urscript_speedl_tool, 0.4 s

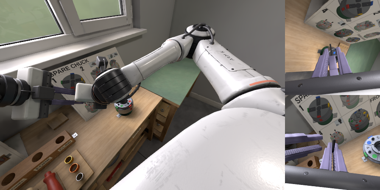R -216 306 272, -60 67 44, 80 48 36, 5. L -259 287 264, 22 77 60, -3 -61 79, 23. Base. Camera 499, 0 71 70, 100 0 0

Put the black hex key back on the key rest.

speedl(in_tool([-0.001, -0.002, -0.001, 0.01, 0.03, -0.02]), a=5) # right
rq_move(255) # right
speedl(in_tool([0.001, -0.001, 0.006, 0.00, 0.00, 0.00]), a=5) # left
rq_move(210) # left
set_base([0.000, 0.000, 0.000])
